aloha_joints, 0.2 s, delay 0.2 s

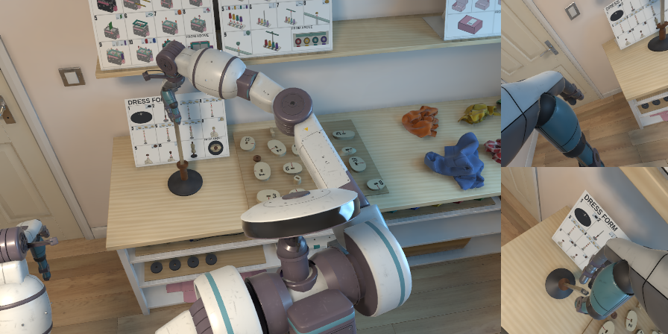R joints 139 2 -106 45 108 -86 39, 885 97 1158, -45 -3 -89, 89 4 -45, 26, tips 21 35 153, 30 81 154, 5 82 154. L joints 27 60 46 120 71 -103 7, 503 597 1106, 0 0 -100, -100 0 0, 119, tips 22 14 152, 30 -130 154, 6 -130 154. Torso joints 411. Base. Camera -305 301 2150, 63 -27 -73, -38 -92 1
[0.470, 1.052, 0.800, 2.091, 1.248, -1.796, 0.128, 1.00, 0.022, 0.014, 0.152, 0.030, -0.130, 0.154, 0.006, -0.130, 0.154, 2.430, 0.027, -1.851, 0.787, 1.886, -1.499, 0.676, 0.22, 0.021, 0.035, 0.153, 0.030, 0.081, 0.154, 0.005, 0.082, 0.154, 0.411, 0.000, 0.000, 0.000]

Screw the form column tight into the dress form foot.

[0.471, 1.054, 0.799, 2.091, 1.248, -1.796, 0.129, 1.00, 0.022, 0.014, 0.152, 0.030, -0.130, 0.154, 0.006, -0.130, 0.154, 2.463, 0.037, -1.911, 0.831, 1.911, -1.516, 1.036, 0.22, 0.021, 0.034, 0.153, 0.030, 0.081, 0.154, 0.005, 0.081, 0.154, 0.411, 0.000, 0.000, 0.000]
